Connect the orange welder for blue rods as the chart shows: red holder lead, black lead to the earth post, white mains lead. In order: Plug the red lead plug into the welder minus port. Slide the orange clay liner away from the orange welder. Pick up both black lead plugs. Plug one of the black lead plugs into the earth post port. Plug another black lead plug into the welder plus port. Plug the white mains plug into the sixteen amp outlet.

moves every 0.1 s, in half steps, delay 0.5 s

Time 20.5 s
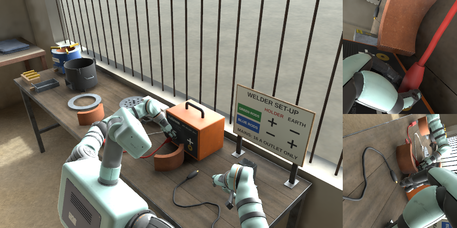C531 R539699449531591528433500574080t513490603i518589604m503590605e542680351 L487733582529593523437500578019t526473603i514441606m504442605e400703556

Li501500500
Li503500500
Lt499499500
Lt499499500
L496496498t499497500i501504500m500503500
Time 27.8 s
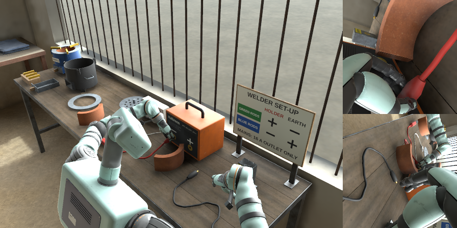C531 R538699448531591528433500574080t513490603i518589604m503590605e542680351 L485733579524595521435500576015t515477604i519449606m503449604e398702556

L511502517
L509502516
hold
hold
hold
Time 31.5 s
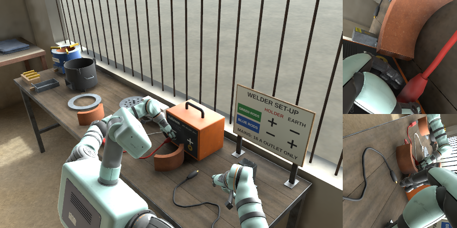C531 R538699449531591528433500574080t513490603i518589604m503590605e542680351 L486733579523595520435500576038t513487604i515437605m504436605e399702556

L497496496t500495500i500505500
Lt500495500i500505500m500506500
Lt500495500i500505500m500506500
L498498499i500505500m500506500
Lt500501500i500505500m500506500
Li500505500m500506500
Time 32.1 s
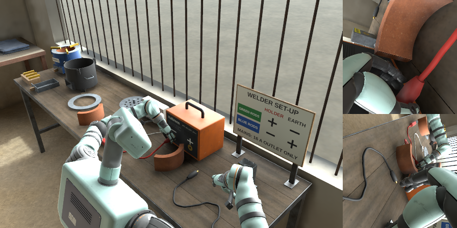C531 R538699449531591528433500574080t513490603i518589604m503590605e542680351 L485734579523595520435500576029t513482605i518440605m503440606e398702556

Li500505500m500501499
L498498499500498500500i500505500
Lt500492498i500504499m500504498
Lt501478494i499511496m500509497
Lt503467487i499519491m501513495
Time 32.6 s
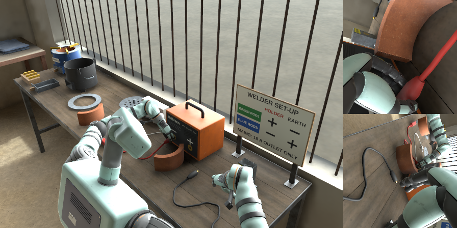C531 R538699449531591528433500574080t513490603i518589604m503590605e542680351 L485734579523595520435500576021t513481605i518446605m503447606e398702556

Lt504466485i499521489m501513494
Lt504467485i499522489m501514493
L498496499
L500492500i499521490
L502490501m500515493
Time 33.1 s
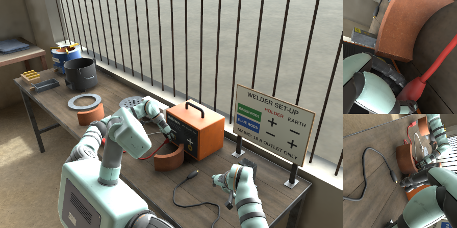C531 R538699449531591528433500574080t513490603i518589604m503590605e542680351 L485734579522595520434500575016t513478604i518449605m503449605e398702556

L504492505
L507494508
L508496511
L508498515
L509500516
L510502519t501468485m502513494
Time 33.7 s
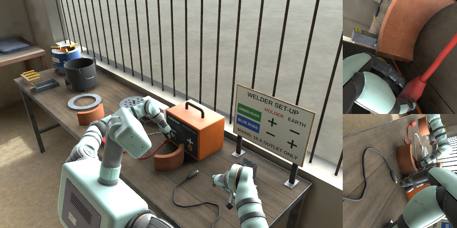C531 R538699449531591528433500574080t513490603i518589604m503590605e542680351 L485733579522596519434500575015t513477604i517449605m503449605e399702556

L512502520
L510502519
hold
hold
L504502514
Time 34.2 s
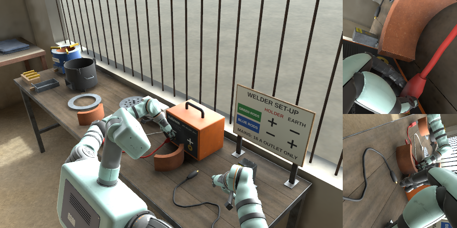C531 R538699448531591528433500574080t513490603i518589604m503590605e542680351 L486733579522596519435500576014t518476604i517449605m502450605e402701556

L501502512
L499500511
L499500511
L500500513
L503500515
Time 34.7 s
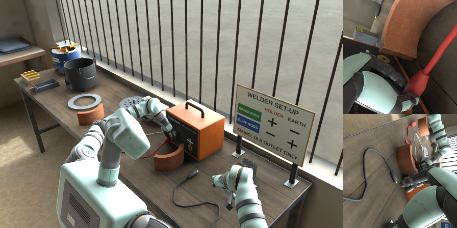C531 R538699448531591528433500574080t513490603i518589604m503590605e542680351 L487732580522596519435500576013t520475604i517449605m503450605e403701556

L505502516
L506502519
L506502522
L508504523
L508506523
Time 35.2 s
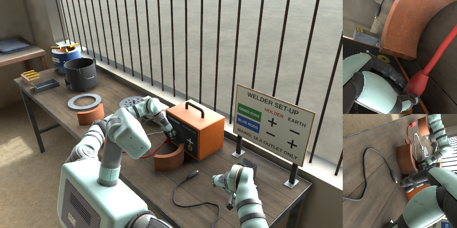C531 R538699448531591528433500574080t513490603i518589604m503590605e542680351 L487732580522596519435500576013t520475603i517448605m503449606e402701557

L508508523
hold
hold
L503504511502498501500t497479491i500517493m501511495
L500500504500500500500t498493498i500506498m500504499
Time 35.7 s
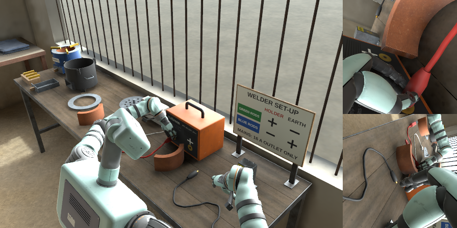C531 R538699448531591528433500574080t513490603i518589604m503590605e542680351 L488732581522596518435500576011t521472603i517448605m503449606e404700557

L499498502t500501500i500499500m500499500
L498496499i499499500m500498500
L496500495t499501500i499498500m500497500
L493502492t499502500i499498500m500497500
L489504487503498499500t498505500i500495500m500493500
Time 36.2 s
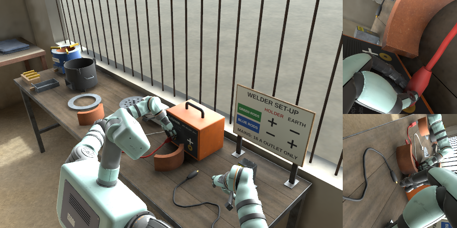C531 R538699448531591528433500574080t513490603i518589604m503590605e543680352 L488731582522596518436501576011t522472603i518448605m502449606e405700557

L487506486t495512501i500490500m501489500
L489506487t492513501i501492500m501491499
L493502492t493509501i501495500
L496500495t496502501
Lt498498500
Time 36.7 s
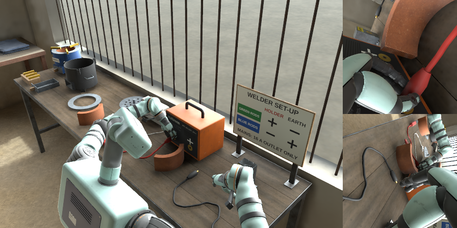C531 R538699449531591528433500574080t513490603i518589604m503590605e542680351 L487732580522596519435500576019t521477603i517444605m502445606e401701557

hold
hold
Lt500495500i500506500m500505500
L496498498
Li500506500
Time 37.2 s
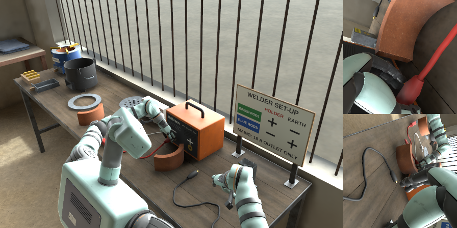C531 R538699449531591528433500574080t513490603i518589604m503590605e542680351 L485734579522595520435500576037t513486604i518436606m503436605e399702556

Lt500496500i500506500m500505500
Lt500496500i500506500m500504500
Li500506500m500504500
Lt500496500i500502500m500505500
Lt500501500
Lm500505500
Lm500503500
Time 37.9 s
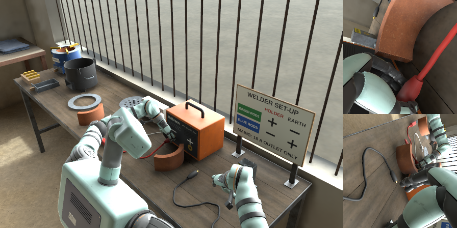C531 R538699449531591528433500574080t513490603i518589604m503590605e542680351 L485734579522595520435500576025t513480604i518444606m503442605e398702556

Lt501485497i499511497m500503499
Lt502473491i499519493m500507496
Lt504465484i499524489m501511494
Lt504467485
L498496499t504467485i499524489m501511495
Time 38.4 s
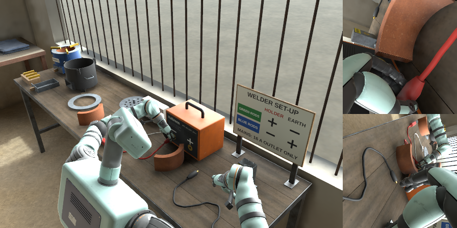C531 R538699449531591528433500574080t513490603i518589604m503590605e542680351 L485734579522595519435500576021t513481605i518446606m503448605e398702556

L500492500
L501490503
L504492505
L507496508
L508498511
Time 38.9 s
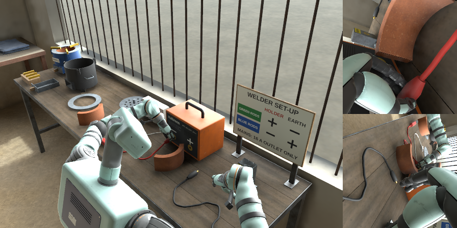C531 R538699449531591528433500574080t513490603i518589604m503590605e542680351 L485734579522595519435500576015t513476604i517448606m504448605e398702556

L509498512
L510498515
L509500516t499469485m499512494
L511502517t499468485m499511495
L511502517
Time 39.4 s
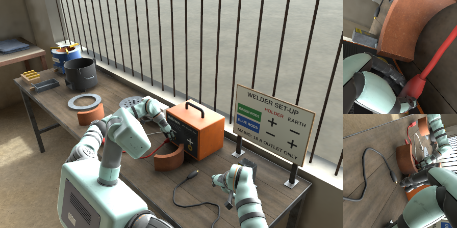C531 R538699448531591528433500574080t513490603i518589604m503590605e542680351 L486733579522596519435500576015t516476604i518448606m505448605e400701556

hold
hold
hold
L503500506t497484495i499513496m501505498
L499498502t499500500i500501500m500501500
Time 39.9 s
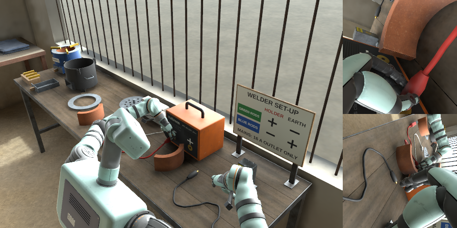C531 R538699448531591528433500574080t513490603i518589604m503590605e542680351 L487732580522596518435500576013t521474604i518448606m503449605e403701557

L498498499502500496500t500501500i500499500m500499500
L496500498503500495500t500501500i500498500m500498500e492514498
L492504493508500489500t499501500i500498500m500497500
L489506492515500485500t499502500i500497500m500497500
L487508491517500482500t496507500i499491499m500491500
L487510491517500482500t493510500i499489499m500491501
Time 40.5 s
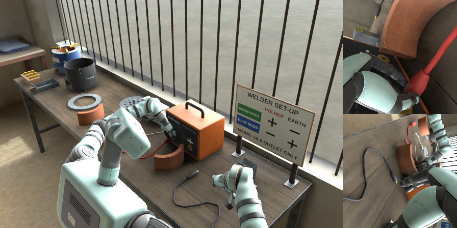C531 R539699449531591528433500574080t513490603i518589604m503590605e542680351 L487732581522596519435500576016t522476604i519447606m503449605e402701557

L489506492513500484500t493507500i499492499m500492500
L492502493507500490500t495503500i500497500m500496500
L496500495503500495500i500501500
Lt499499500
hold
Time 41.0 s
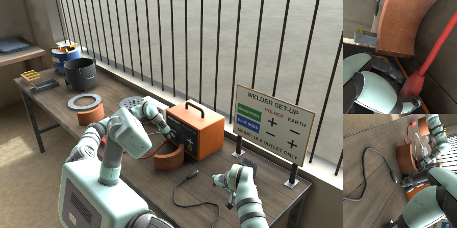C531 R538699449531591528433500574080t513490603i518589604m503590605e542680351 L485734579534589529435500576027t520481604i518441606m503442605e392706555

hold
L498496499
Lt499497500i500503500m500502500
L497496501500502500500t499495500i500505500m500505500
L497496501500504500500i500505500
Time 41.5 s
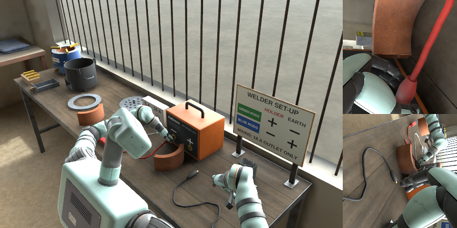C531 R538699449531591528433500574080t513490603i518589604m503590605e542680351 L484735579540585534435500576036t513485604i518436605m503436605e388708554

L498496499500504500500t500496500i500505500m500505500
Lt500496500i500505500m500505500
Li500505500
Lt500496500i500505500m500505500
Lt500496500i500501500m500505500
Lt500499500i500502500m501500500
L498496499498500504500t502481494i499514495m500505497
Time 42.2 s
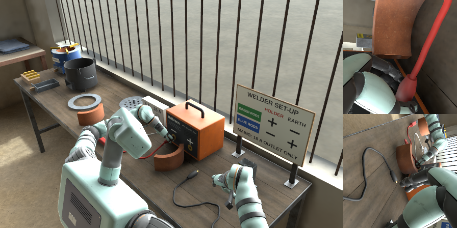C531 R538699449531591528433500574080t513490603i518589604m503590605e542680351 L484735579540585533437500578025t513480604i518443605m503443605e389708554

L497494501496500507500t504464482i499525488m501512494
L499492502494500506500t507455471i498532482m501517492
L500492500494500506500
Li500532482m500518492
Lt505460475i498530484m499517493
Lt504465481i498526487m499515494
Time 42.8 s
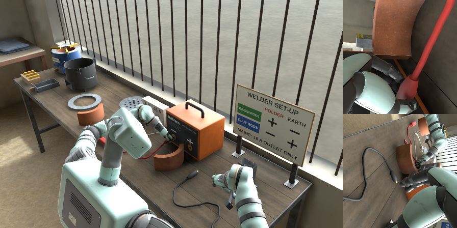C531 R538699449531591528433500574080t513490603i518589604m503590605e542680351 L484735579539587532437500578018t513476604i518446605m503446605e390707555

Lt503469485i499524489m500513495
Lt503469484i498524489
L499498502
L501500507t504465480i499527486m500515493
L502500508t505461476i498530484m500517492
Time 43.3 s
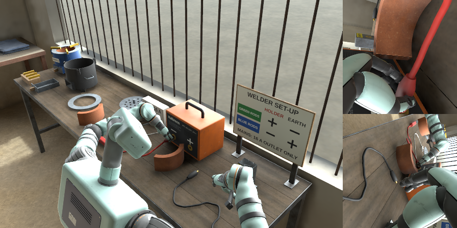C531 R538699449531591528433500574080t513490603i518589604m503590605e542680351 L484734579536589529437500578015t514474604i518447605m504446605e391706555

L504498509t506458472i497532481m501518491
L505500512
L506500515t505459473
L506500515
L508500515t505458472i497532482m497518492
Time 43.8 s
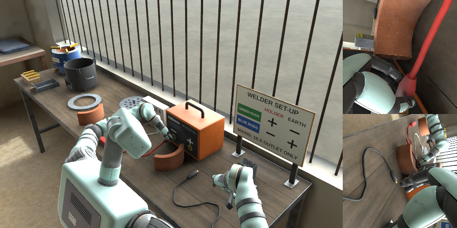C531 R538699448531591528433500574080t513490603i518589604m503590605e542680351 L484734579536589529437500578015t514474603i519447605m503446605e392706555

L510500515
L509500516
L506500515
hold
hold
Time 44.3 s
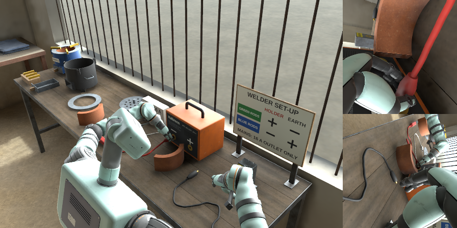C531 R538699448531591528433500574080t513490603i518589604m503590605e542680351 L485734580536589528438500578015t515473603i519447605m507445604e394706555

hold
L502498508
L499498502
L498496499
L496496498
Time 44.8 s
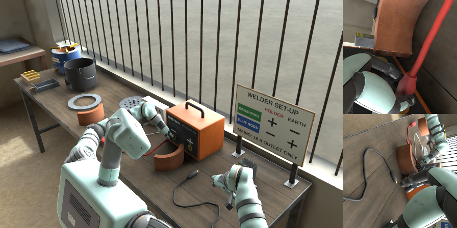C531 R538699448531591528433500574080t513490603i518589604m503590605e542680351 L485734581536589528438500579014t515472603i519446606m503445605e395706555

hold
hold
Lt505466482i498526488m502514495
L500494500t501487496i499509497m501505499
Lt500501500i500499500m499500500
Lt500501500m499499500
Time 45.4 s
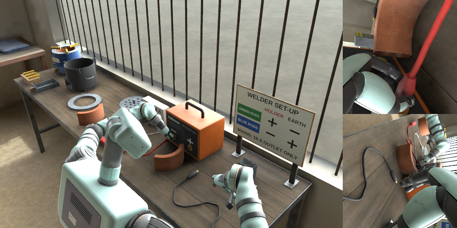C531 R539699449531591528433500574080t513490603i518589604m503590605e542680351 L485734580536589529438500578015t513473603i518446605m502445605e393706555

L500492500t500501500i500499500m499498500
L498488499t500501499i500499499m500498499
L494476494t499506499i500496499m500495499
L490462490t499513500i499490499m500489500
L479450484t499514501i499489500m501489501
L472444476t500509501i499492500m501494500
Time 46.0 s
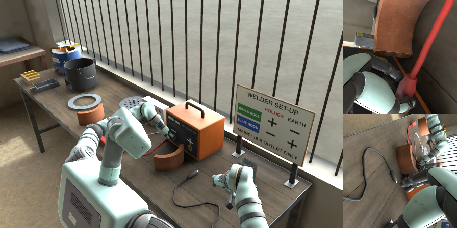C531 R538699449531591528433500574080t513490603i518589604m503590605e542680351 L485734580536589529437500578020t513475604i518444606m502443605e393705555

L461442463i500497500m501499500
L455448448
L478466431499504502500i500501500
L506484417496508503500
L525494411496510503500
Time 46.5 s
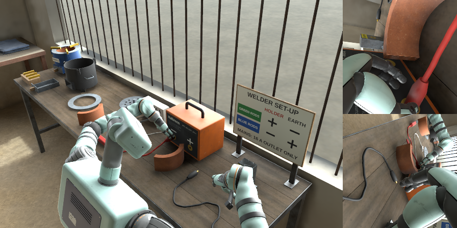C531 R538699449531591528433500574080t513490603i518589604m503590605e542680351 L482725578536589529437500578042t512487604i518433605m503432605e388700556

L534500412497512501500e537522507
L534502416497510501500
L531504421499508502500
L526506432
L520506447
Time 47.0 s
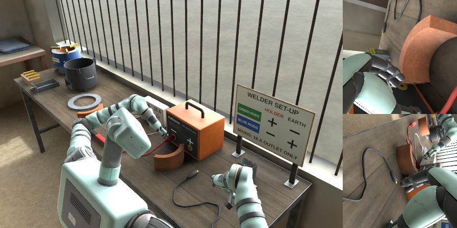C531 R538699449531591528433500574080t513490603i518589604m503590605e542680351 L478716560536589528440499580045t513490604i518432605m503432605e383697555

L509502471
hold
L498498499
hold
hold
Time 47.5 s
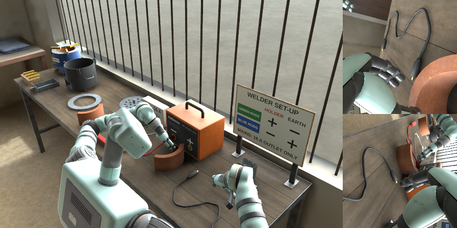C531 R538699449531591528433500574080t513490603i518589604m503590605e542680351 L487718540536590525445499584044t513490604i518433605m503432605e393701556

hold
L506514506
L511530508498502499500
L510538507
L504540505
L502540501
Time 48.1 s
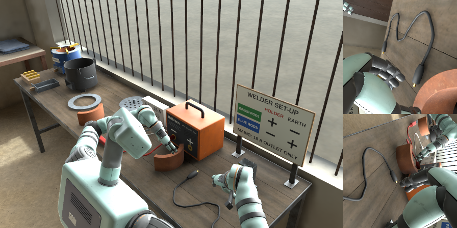C531 R538699449531591528433500574080t513490603i518589604m503590605e542680351 L488718537536590524445499584044t513490604i518433605m503432605e393701556

L498538499
L498536499
L498528499
L498514499
hold
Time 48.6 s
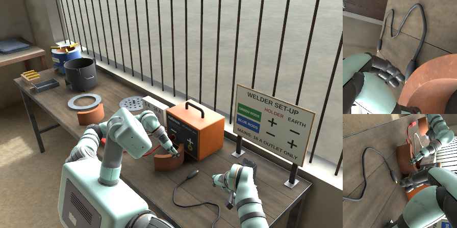C531 R538699449531591528433500574080t513490603i518589604m503590605e542680351 L490729539537590523446500584044t513490604i518433605m503432605e394707555

hold
hold
L498498499t500494500i500505500m500505500
L496500498502498501500
Li500505500m500505500
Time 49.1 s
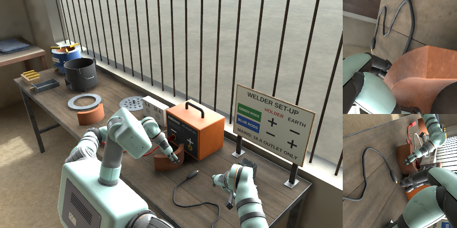C531 R538699449531591528433500574080t513490603i518589604m503590605e542680351 L490736539537590523446500584044t513490604i518433605m503432605e393710554

L498496499t500496500i500505500m500505500
Lt500496500i500505500m500505500
Li500505500m500505500
Lt500497500i500505500m500505500
Lt500496500i500505500m500505500
L496496500501498498500i500505500m500505500
L491496504501496498500t500496500i500499500m500499500
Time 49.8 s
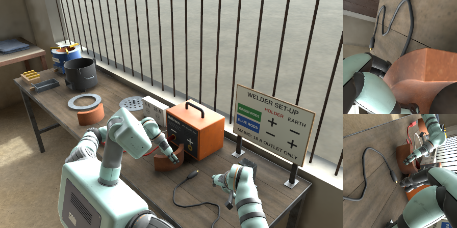C531 R538699449531591528433500574080t513490603i518589604m503590605e542680351 L490736539536590524445499584032t513483604i518439605m503439605e393710554

L486496508500492500500t500496500i500499500m500499500
L483496511498488499500t500496500
L479496514500486500500t500496500
L476496514500486500500t499496500
L479496514500488500500t499496500
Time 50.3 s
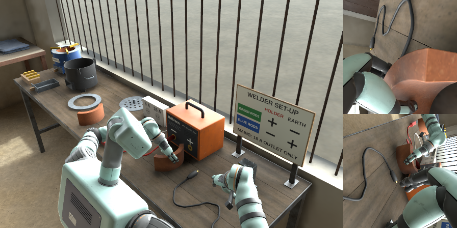C531 R538699449531591528433500574080t513490603i518589604m503590605e542680351 L490736539537590525444499583021t513479604i518444606m503444606e392710554

L480500512500488500500t500496500
L484500509500490500500t501495498i500507498m500506498
L488500509500494500500t503483493i499515495m501511496
Lt505473486i499523491m501516494
L495498502500498500500t505470484i499524491m501516494
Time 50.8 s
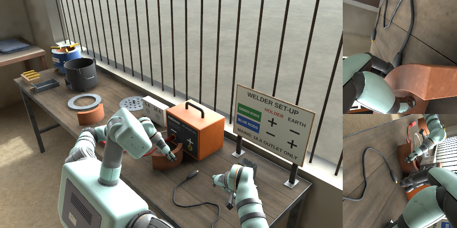C531 R538699448531591528433500574080t513490603i518589604m503590605e542680351 L485735542534590528436500576021t513473604i518441606m503439607e386709553

hold
Li499522492
L496498500t506469484i498521492
L494498499
L490496497
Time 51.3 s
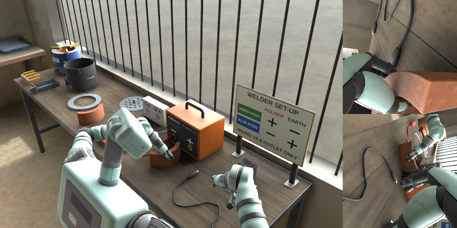C531 R538699449531591528433500574080t513490603i518589604m503590605e542680351 L483736544532590530431500573017t512471604i518444605m504440606e383709553

L488496498
L487496500
L487498500
L488498501
hold
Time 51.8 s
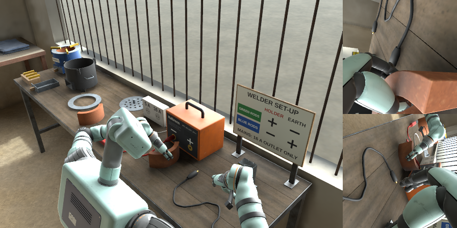C531 R538699449531591528433500574080t513490603i518589604m503590605e542680351 L482736544532590530431500572016t512472604i519445605m504441605e382708552

Lt507469483
hold
hold
R504502500t500502501i500498501m500497500 Lt505475489i498516495m500510497
R512506502t500508501i500492501m500492500 L500498500t502491497i499506498m500503499
